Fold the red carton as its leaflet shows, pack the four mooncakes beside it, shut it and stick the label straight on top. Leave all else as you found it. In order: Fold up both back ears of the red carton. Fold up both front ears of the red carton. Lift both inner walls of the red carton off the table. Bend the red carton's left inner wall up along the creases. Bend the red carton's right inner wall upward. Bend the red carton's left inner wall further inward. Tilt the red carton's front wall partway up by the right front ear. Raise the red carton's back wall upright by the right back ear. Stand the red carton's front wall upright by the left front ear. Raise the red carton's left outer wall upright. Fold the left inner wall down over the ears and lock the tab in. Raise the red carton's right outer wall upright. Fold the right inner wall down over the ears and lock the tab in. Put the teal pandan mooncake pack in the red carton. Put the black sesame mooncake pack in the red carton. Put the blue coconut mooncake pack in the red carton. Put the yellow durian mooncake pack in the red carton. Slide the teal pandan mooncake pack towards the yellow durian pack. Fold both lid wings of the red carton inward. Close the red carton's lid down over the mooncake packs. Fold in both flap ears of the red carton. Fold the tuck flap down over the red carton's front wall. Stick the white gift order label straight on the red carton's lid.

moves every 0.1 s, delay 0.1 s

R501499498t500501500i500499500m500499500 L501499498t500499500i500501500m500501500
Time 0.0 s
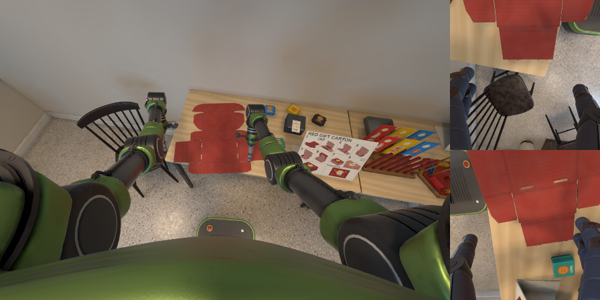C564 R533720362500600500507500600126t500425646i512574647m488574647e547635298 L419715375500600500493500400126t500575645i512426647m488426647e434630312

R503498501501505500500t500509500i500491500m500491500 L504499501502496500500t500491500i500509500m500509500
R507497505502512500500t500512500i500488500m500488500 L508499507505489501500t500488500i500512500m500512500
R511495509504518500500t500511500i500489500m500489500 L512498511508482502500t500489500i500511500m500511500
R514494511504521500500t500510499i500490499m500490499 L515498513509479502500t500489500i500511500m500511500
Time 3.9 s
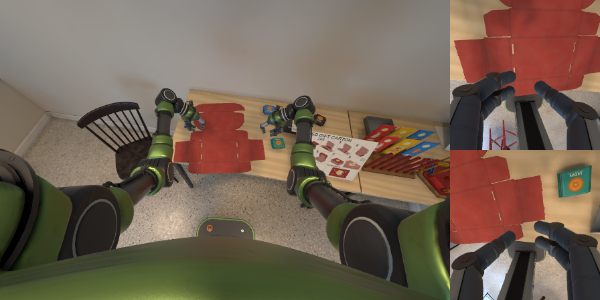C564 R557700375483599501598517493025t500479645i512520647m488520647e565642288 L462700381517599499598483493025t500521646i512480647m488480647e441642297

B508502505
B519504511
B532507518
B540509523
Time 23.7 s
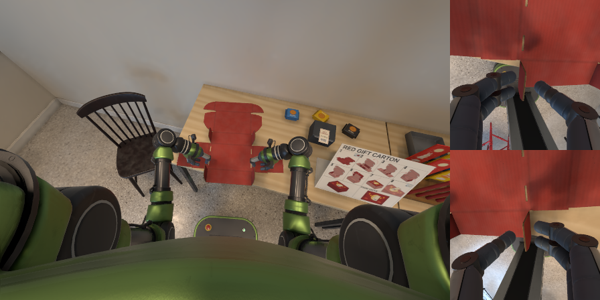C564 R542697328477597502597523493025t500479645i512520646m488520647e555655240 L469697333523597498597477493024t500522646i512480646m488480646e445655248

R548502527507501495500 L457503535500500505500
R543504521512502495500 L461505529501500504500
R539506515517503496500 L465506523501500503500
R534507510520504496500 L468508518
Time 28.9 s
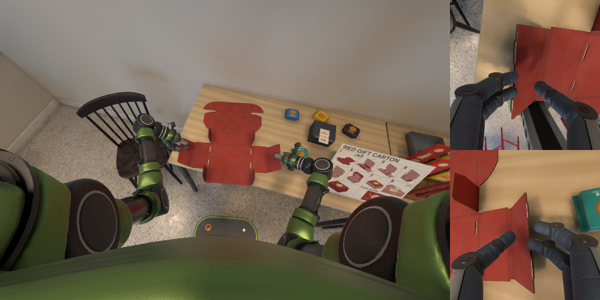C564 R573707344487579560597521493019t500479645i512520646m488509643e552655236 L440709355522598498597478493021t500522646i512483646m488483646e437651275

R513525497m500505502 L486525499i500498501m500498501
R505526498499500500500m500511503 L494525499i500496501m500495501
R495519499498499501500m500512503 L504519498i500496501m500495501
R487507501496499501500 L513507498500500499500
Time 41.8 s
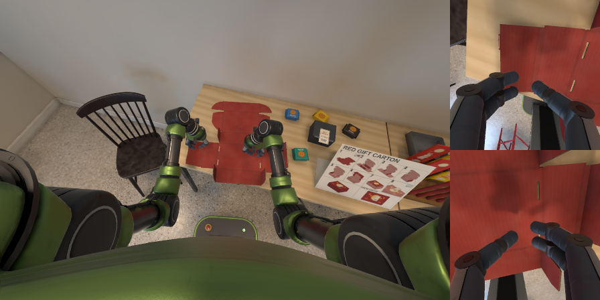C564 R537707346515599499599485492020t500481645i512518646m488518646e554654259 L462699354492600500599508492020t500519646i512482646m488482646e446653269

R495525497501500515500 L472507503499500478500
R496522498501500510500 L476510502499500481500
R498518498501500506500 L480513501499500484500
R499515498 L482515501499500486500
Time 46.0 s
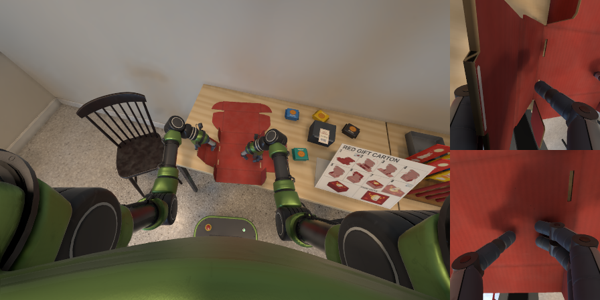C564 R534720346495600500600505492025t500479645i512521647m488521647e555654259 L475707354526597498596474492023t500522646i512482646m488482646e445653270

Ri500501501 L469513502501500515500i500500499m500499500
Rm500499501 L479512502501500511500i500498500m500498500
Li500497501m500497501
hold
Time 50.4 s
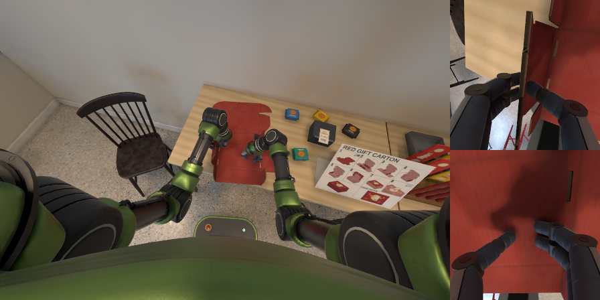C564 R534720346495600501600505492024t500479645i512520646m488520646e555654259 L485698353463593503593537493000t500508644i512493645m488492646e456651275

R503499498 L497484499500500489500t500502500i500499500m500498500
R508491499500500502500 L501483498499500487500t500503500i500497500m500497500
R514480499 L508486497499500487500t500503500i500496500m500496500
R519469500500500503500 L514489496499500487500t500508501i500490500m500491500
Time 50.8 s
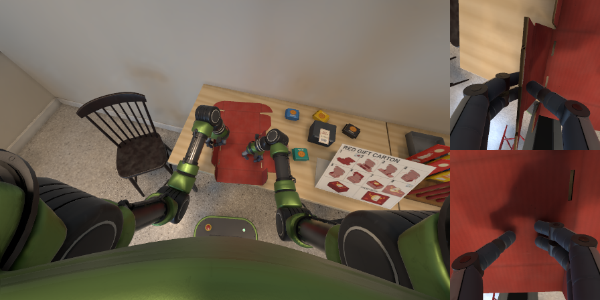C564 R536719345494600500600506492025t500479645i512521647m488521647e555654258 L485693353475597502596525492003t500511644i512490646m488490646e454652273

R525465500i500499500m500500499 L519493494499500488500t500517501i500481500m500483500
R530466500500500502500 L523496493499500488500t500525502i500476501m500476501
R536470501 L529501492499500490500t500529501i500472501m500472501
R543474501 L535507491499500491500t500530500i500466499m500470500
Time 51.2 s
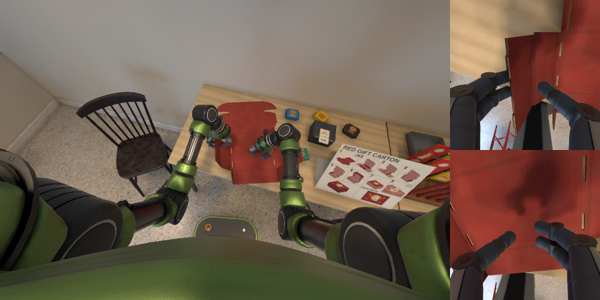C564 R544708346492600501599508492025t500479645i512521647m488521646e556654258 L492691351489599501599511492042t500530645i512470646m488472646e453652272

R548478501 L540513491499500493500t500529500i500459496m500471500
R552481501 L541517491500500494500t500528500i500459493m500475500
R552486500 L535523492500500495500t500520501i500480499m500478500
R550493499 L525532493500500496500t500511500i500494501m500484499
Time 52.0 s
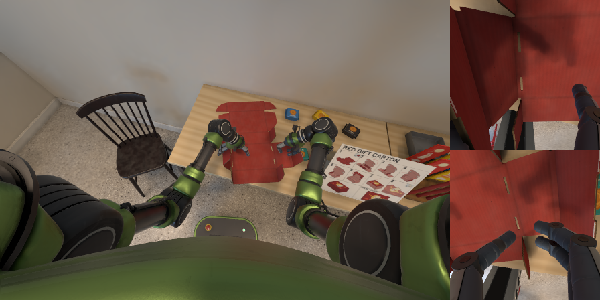C564 R577700346491600501599509492025t500479645i512520647m488521646e564652264 L511709347499600500600501492126t500575646i512424646m488420645e455652271

R517514498 L499536499i500503501
R506516499 L500532498i500506503m500506502
R500514499 L500523500i500505502
R499508500 Lm500501500
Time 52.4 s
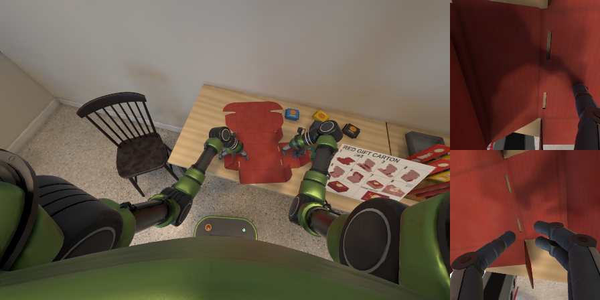C564 R583705345491600501599509492025t500479645i512520647m488521646e567651266 L511722347500600500600500492126t500576645i512426647m488426646e456652272

R499503499500500500500 Lt500498501
hold
L499506498t500496502
Lm500500501
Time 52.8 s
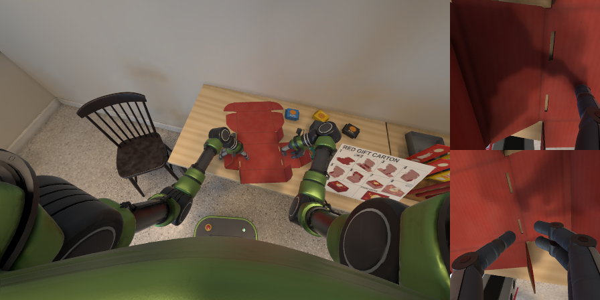C564 R583707346491600501599509492025t500479645i512520647m488521646e567651267 L511722348501600500600499492126t500578644i512426647m488426646e456652273

Lt500495502
Lm500501501
R499499501 Lt500495502
Lt500495502m500502501
Lt500494503
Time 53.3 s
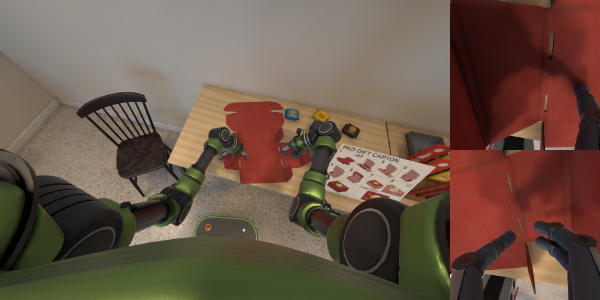C564 R583707346491600501599509492025t500479645i512520647m488521646e567651267 L511722348501600500600499492126t500577645i512426646m488425646e456652273

Li500504502
hold
Lt500493503m500503501
R499502500500499500500
R498513504500495502500
R498526509500491504500 Lt500492503
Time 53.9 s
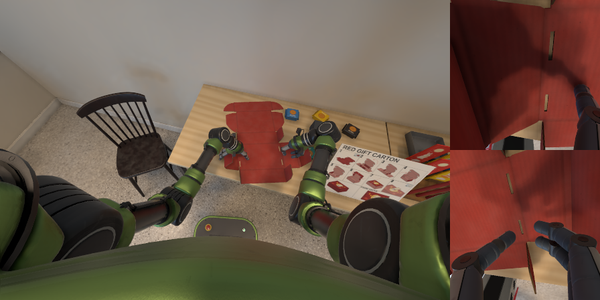C564 R582707346491600500599509492025t500479645i512520647m488521646e567651267 L511722348501600500600499492126t500577645i512425647m488425646e456652273

R498531510500490504500 L498505498500500503500m500503501
R498530508500492504500 L499504498500500505500
R498524504501495502500 L499502498500500507500t500492503i500505502
R499518502 L499500498501500508500t500491503m500503501
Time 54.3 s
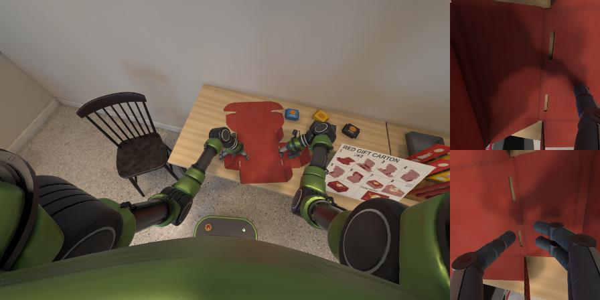C564 R582716349487599499599513502025t500479645i512520647m488521646e570649273 L511722348500600500600500492126t500577645i512426647m488426647e456652273

R499511500 L499500498501500508500m500500499
Lt500491503i500503501m500499499
Ri500502501m500501501 Lm500498499
R498504499i500503501 L497504499500500503500i500502500m500498500
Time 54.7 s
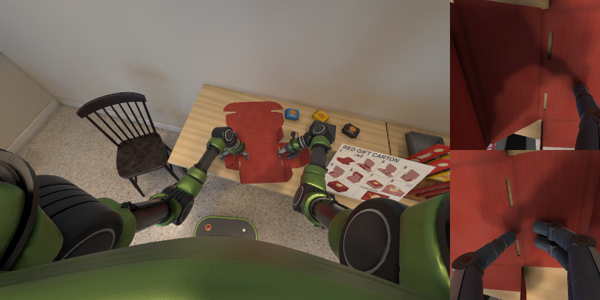C564 R582720350486599500599514504023t500479645i512518646m488520645e571648275 L512721348495600501600505492126t500575645i512428648m488428647e457652273

Ri500504501 Li500501500
Rm500502502
Ri500505502 Lt500492504i500499500
R497504499 L496504498
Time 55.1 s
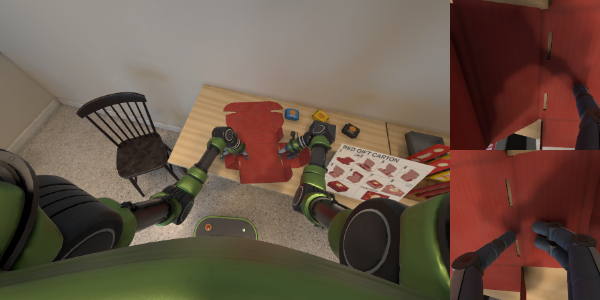C564 R582720350487599500599513504023t500479645i512518645m488519645e570648275 L512721348495600501600505492126t500575645i512428647m488426647e457651274

R491504498i500505502m500503503 L490504499500501503500i500499500
R484504497500501501500i500506502 L483504500t500491503
R478505496500502501500 L477504501500502503500i500499500
R475505495499503501500 L474504501500503503500t500489504
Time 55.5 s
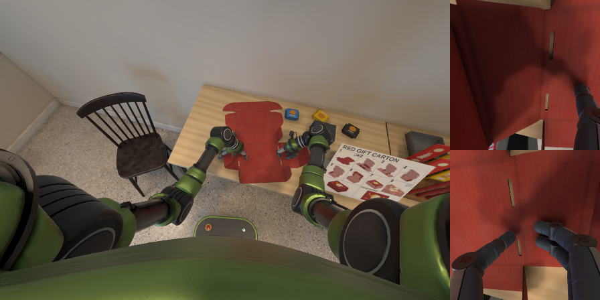C564 R579720350487599500599513504025t500479645i512521647m488522647e569649274 L509721348495600501600505492126t500577645i512427647m488426647e456652273

R474505494499503501500 L473504501
R474505494m500500502 L474504501500503503500
R474506494500503502500 L474504501t500488505
R474506494m500499501 L474504501500503503500
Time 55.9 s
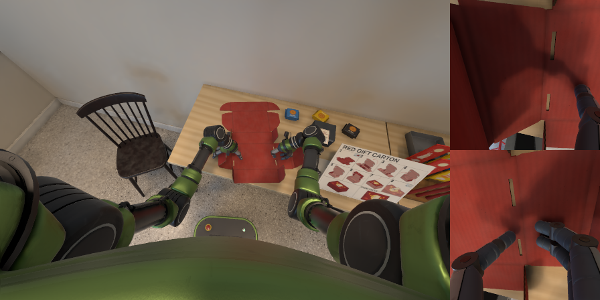C564 R572720349487599500599513501026t500479645i512522647m488523647e566650271 L502721349495600501599505489126t500577645i512426647m488426647e454652272

R474506494500503502500i500502501m500498501 L474504501t500487505
R474506494500503501500 L474504501500503503500
R474506494i500501501m500497501 L474504501t500487505i500500499
R474506494500503501500 L474504501500503504500t500487504
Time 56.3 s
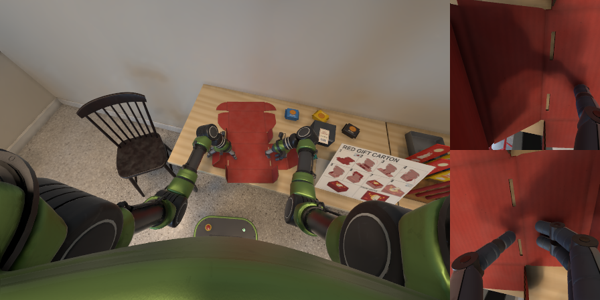C564 R564720348487599500599513498026t500479645i512522647m488523647e563652267 L494721350496600501599504486126t500576645i512426647m488426647e452653271

R475506494 L474504501t500487504
R475506494500503502500m500497500 L474504501500503504500t500487504
R475506494i500501500 L474504501
R475505494500503502500m500497500 L474504501500503504500
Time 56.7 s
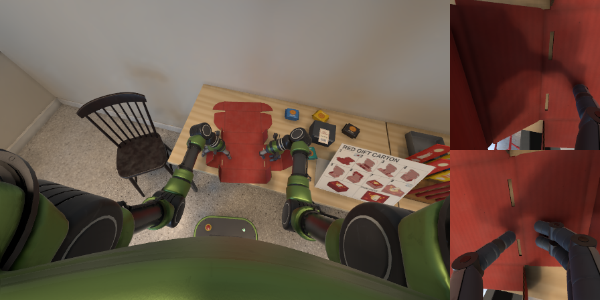C564 R556720347488599501599512496025t500479645i512520647m488521647e560653264 L486721351496600501598505483126t500575645i512426646m488426647e450653271

R475505494 L474504501
R476505494499503502500m500498501 L475504501500503504500
R482505495i500503501 L481504500
Li500500501
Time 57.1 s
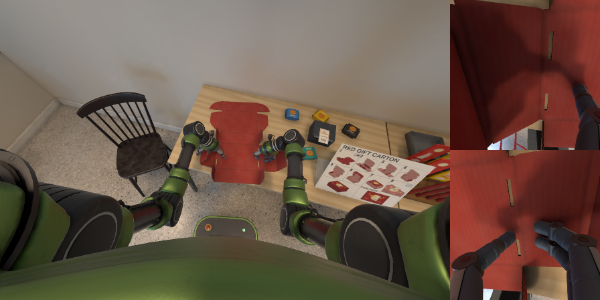C564 R549720346487599501599513493024t500479645i512520646m488520646e558654261 L479721352495600501598505481126t500575645i512426646m488426647e449653271

Lt500488505
Lt500489504
Ri500504501m500500501 Lt500490504
Ri500505501m500501501
Lt500491504
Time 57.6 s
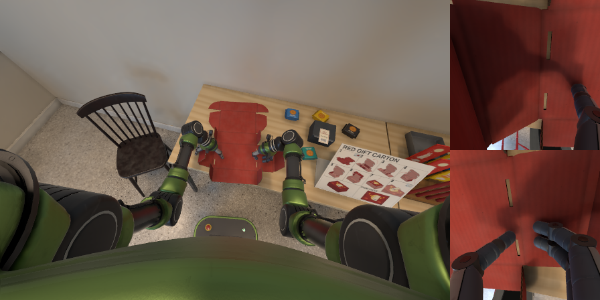C564 R548720346486599501599514492023t500479645i512519646m488519646e558654260 L478721352495600501598505480126t500573646i512425647m488426647e448653271

Rm500502501 L497502498
Ri500505502 L497488498500498503500t500491503i500502500
Ri500505502m500502502 L497471497500496503500t500492503
Ri500506502 L498456497500495502500
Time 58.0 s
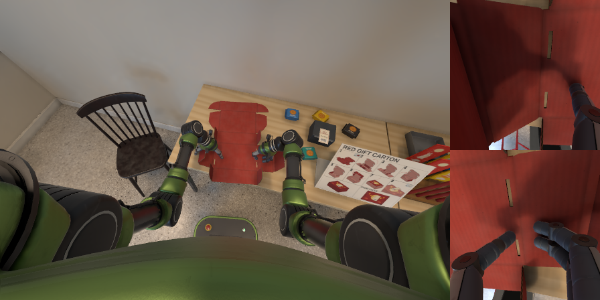C564 R548720345486599501599514492023t500479645i512520646m488519646e558654260 L477719352495600501598505481125t500568649i512427647m488426647e448653270

Rm500503502 L499448497501495501500t500505498
Ri500506502 L500446498500495500500t500508497i500499500
L500447498500495499500t500508496
R500503498500500500500 L502450498500495499500t500505498
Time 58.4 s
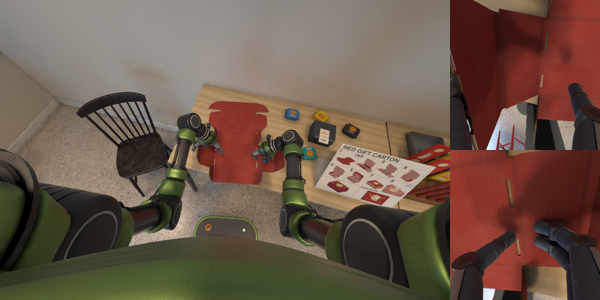C564 R548720345486599501599514492024t500479645i512520646m488520646e558654260 L477702351494600501599506487126t500571647i512427647m488426647e448654268

R501499498 L507456498500495499500
R503489500500500499500i500506502 L523471497499496499500
R507476503500500499500m500504501 L540486496499498498500
R510465505500500498500i500501501m500501500 L553499494499499497500
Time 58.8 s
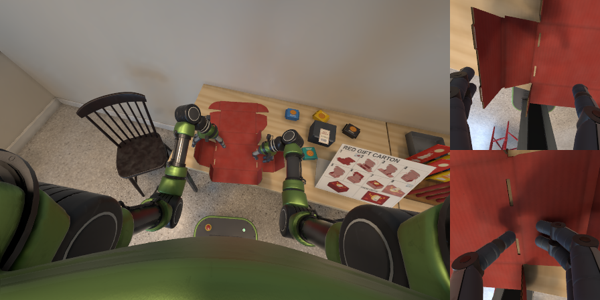C564 R548718345487599501599513493027t500479645i512524648m488521648e558654259 L481688350495600500600505493126t500575646i512426647m488426647e449653269

R512461506500500497500i500497499m500499499 L557505493500500497500
R516464505i500495499 L552512493500500497500
R522469504500500498500 L544520494500500497500
R533479501i500498499 L529533496
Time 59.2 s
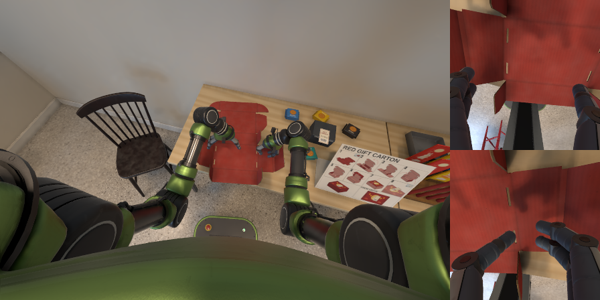C564 R553706347490599501599510493026t500479645i512522647m488521647e558653260 L500690348498600500600502493126t500575646i512426647m488426647e452653270

R542488499500500499500 L517544498
R550495497 L507553499
R551498495 L502556499
R544502496 L500552499
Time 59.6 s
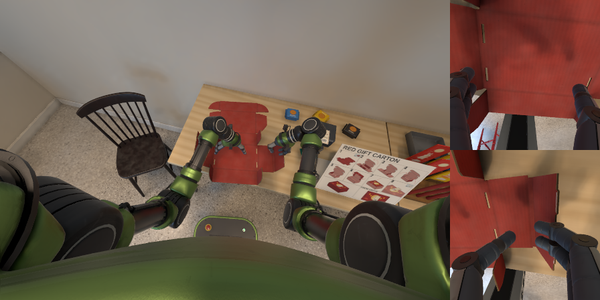C564 R567702347491600501599509493025t500479645i512521647m488521647e562653263 L506705348499600499600501493126t500575646i512426647m488426647e454652270

R532507496 L499545499
R517512498 L499535499
R505514499 L499527499
R499511499 L499516499
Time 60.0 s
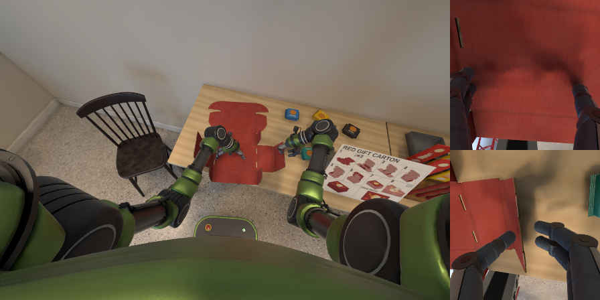C564 R578704346491600501599509493025t500479645i512521647m488521647e565652265 L506721347499600499600500493126t500575646i512426647m488426647e454652271

hold
hold
hold
hold
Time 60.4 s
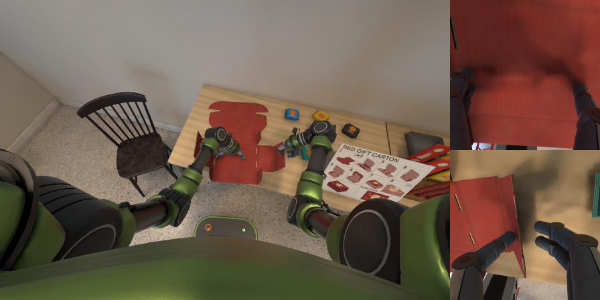C564 R578707347491600501599509493025t500479645i512521647m488521647e565652266 L507722349500600500600500493126t500575646i512425646m488425646e454652272

L498508498m500502501
Li500502501
R495502500 Lt500500499m500503501
R489508501
R482509502500500501500
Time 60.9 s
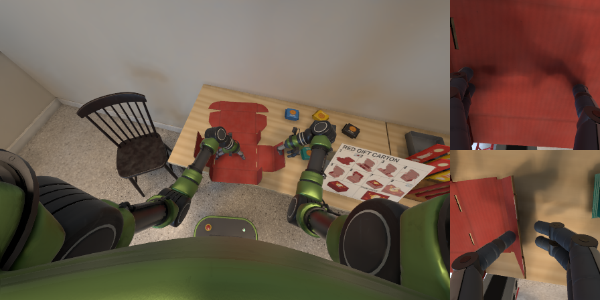C564 R577707347491600501599509493025t500479645i512521647m488521647e565652266 L506722349500600500600500493126t500575646i512425646m488425646e454652272

R480504502500500503500 Li500503501
R477497502500500506500 Lm500504501
R476491502501500510500 Lt500500501
R473490502501500513500
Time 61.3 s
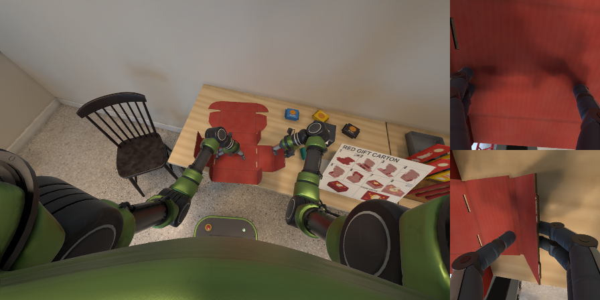C564 R571709348488599501599512493025t500479645i512521647m488521647e564652266 L506722348499600500600501493126t500576644i512425646m488425646e454652272

R471492502501500513500 Lt500499501
R469498502501500512500 Lt500499501m500504502
R468504502501500509500i500499500 Li500503502
R470510501500500506500
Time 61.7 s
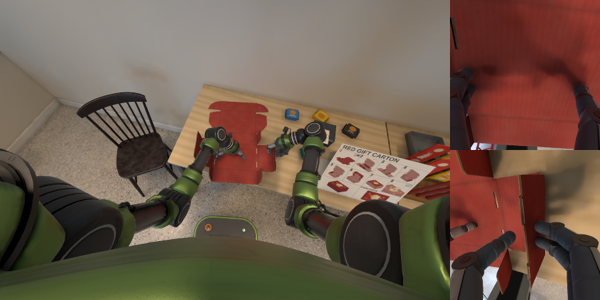C564 R561706348474597502596526493025t500479645i512521647m488521647e563652266 L506722349500600500600500493126t500576645i512425646m488425646e454652272

R473514501500500505500m500499499 Li500504502
R477518501m500498499
R480522501501500503500 Lt500499500m500504502
R490514501i500498500
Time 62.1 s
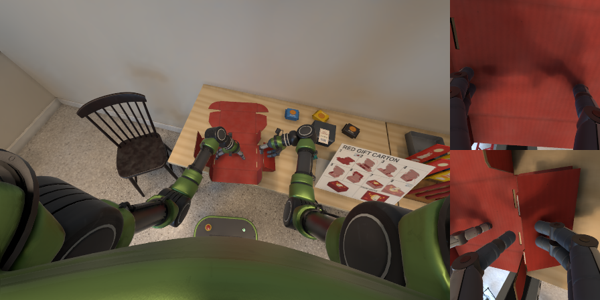C564 R552710349468595502594532493025t500479645i512521647m488521646e562652265 L506722349500600500600500493126t500576646i512426647m488426646e454652272

R504497500500500499500
R518482499500500496500 Lm500505502
R526476498499500493500 Lt500498501
R530482497499500491500 Li500504501
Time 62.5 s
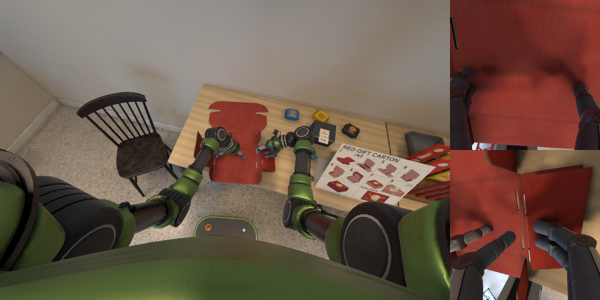C564 R551711349468595502595532493024t500479645i512519646m488520646e562652265 L506722349499600500600501493126t500576645i512426647m488426646e455652272

R532490498499500489500i500501500
R533501498499500487500
R532511498499500485500i500501500
R526513498499500487500i500501500
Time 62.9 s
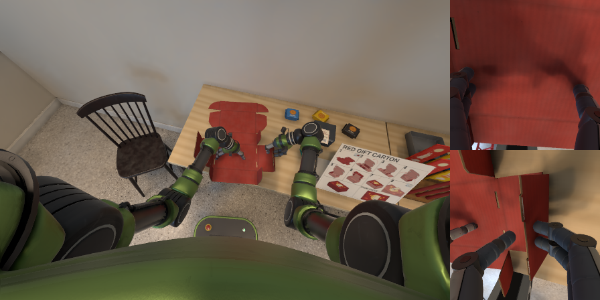C564 R562707348480598502598520493024t500479645i512520647m488520646e563652265 L506722349500600500600501493126t500576645i512426646m488426647e455652272

R516509499
R506503499
Li500504502
Lt500497501
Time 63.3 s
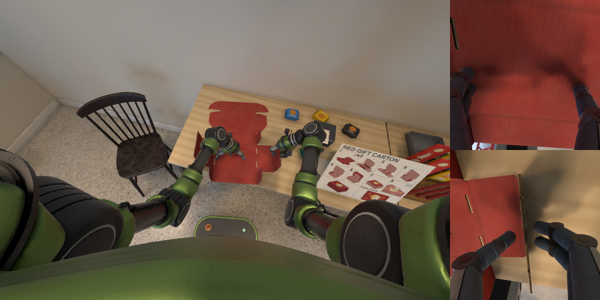C564 R570710348491600501599509493024t500479645i512520647m488520646e563652265 L506722349500600500600500493126t500576645i512426646m488426646e455652272

R499500500
hold
Lt500497502
R499501500 Lm500506503
Li500505502
Lm500506502
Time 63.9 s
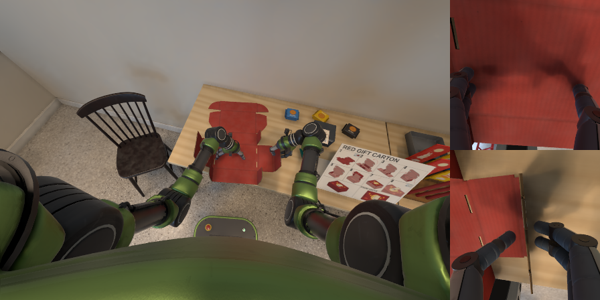C564 R569711348491600501599509493024t500479645i512520647m488520646e563652265 L506722349500600500600500493126t500575646i512426647m488425647e455652272

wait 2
Rt500505500i500495500m500496500 Lt500497501
Lm500506502
Ri500495500
Rt500505500i500495500m500496500
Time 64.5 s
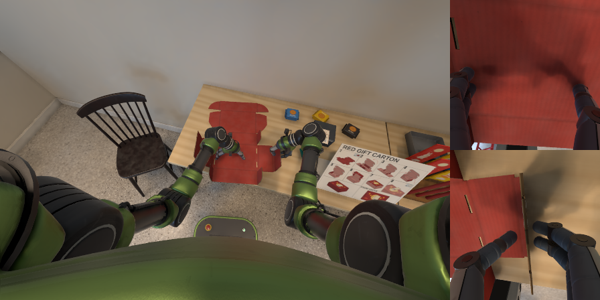C564 R569711348491600501599509493019t500482645i512518647m488518646e563652265 L506722349500600500600500493126t500575646i512426647m488426646e455652272

Rt500505500i500495500m500496500
Ri500495500m500496500
Rt500505500i500495500m500496500
Rt500505500i500495500m500496500
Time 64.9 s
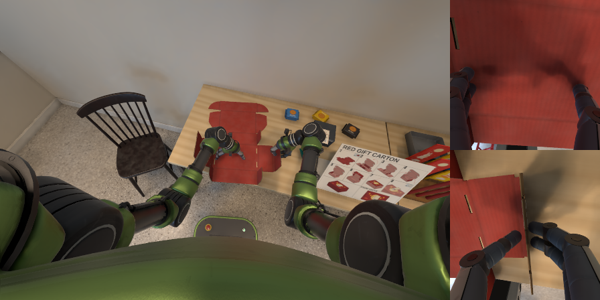C564 R569711348491600501599509493009t500487645i512512647m488514646e563652265 L506722349500600500600500493126t500575646i512426647m488426646e454652272

Rt500505500i500495500m500496500
Rt500505500i500499500m500496500
R495498501500500496500t500499500m500496500
R488494501499500489500t500499499m500498500
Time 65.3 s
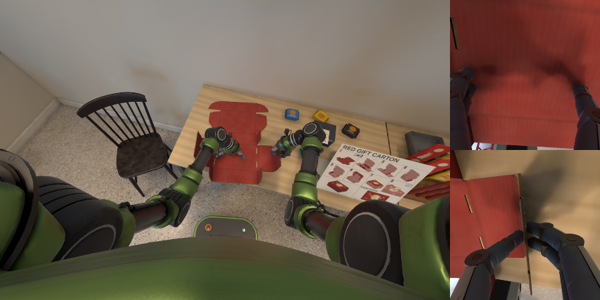C564 R569711348491600501599509493001t500492646i512509647m488510646e563652265 L506722349500600500600500493126t500575646i512426647m488426646e454652272

R480491501499500483500t500505498i500494498m500497499
R476490502498500480500t500511495i500491496m500494497
R475489502499500480500t500515494i500488495m500492496 Lm500507503
R476489502499500481500t500513494m500491496
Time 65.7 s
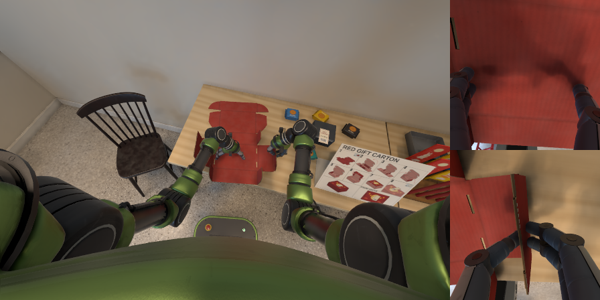C564 R565708348507600499599493493000t500492645i512509647m488509647e559653263 L506722349500600500600500493126t500575646i512426647m488426646e454652272

R477487502499500484500
R478486502499500488500
R479485501499500491500
R479485501500500493500 Lt500496501
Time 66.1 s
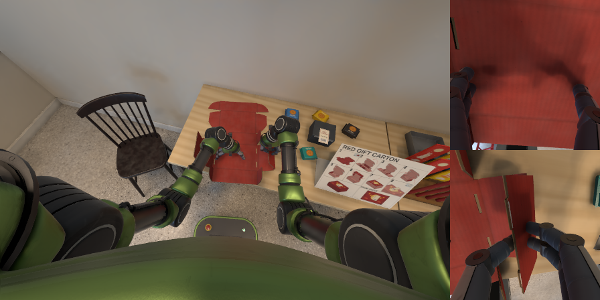C564 R558704349527596498596473493000t500492645i512509647m488509646e556653263 L506722349500600500600500493126t500575646i512426647m488426647e454652272

R478486501500500495500
R478486502499500496500
R481489501499500497500
Li500506501
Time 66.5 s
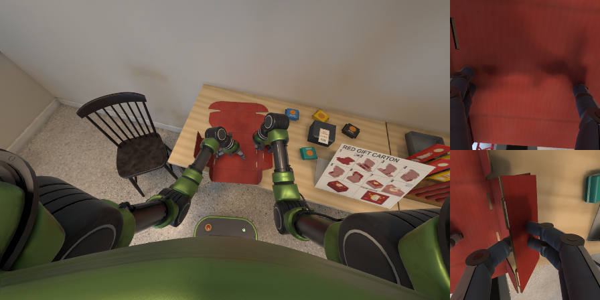C564 R551699349535594498593465493000t500492646i512509647m488509646e553653264 L506722349499600500600501493126t500575645i512426647m488426647e454652272

hold
hold
R499501500500499501500 Li500505502
L499508498500500499500
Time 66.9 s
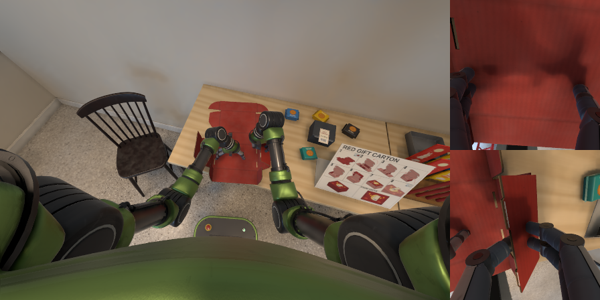C564 R548697349537593497592463493000t500492646i512509647m488509646e552653265 L506722349499600500600501493126t500575645i512427646m488426647e455652272

hold
hold
R502494499500500505500t500507497i500494498m500496498 Lt500497502m500508502
R504487497501500510500t500501500i500499500m500499500
R505483491502500515500t500498500i500502500m500502500
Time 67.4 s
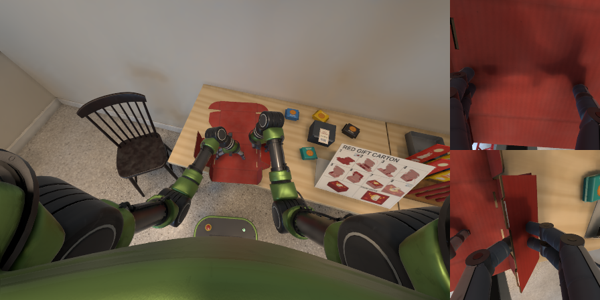C564 R548697349537593498593463493000t500492646i512509647m488509646e553653265 L507722349500600500600500493126t500575645i512426646m488425646e455652272

R504483483503499517500t500497500i500503500m500503500 Li500505503m500508503
R503486473504499518500t500496500i500504500m500504500
R500491466506499517500t500491500i500508500m500508500
R496502461507500514500t500489499i500509499m500511500 Li500505502
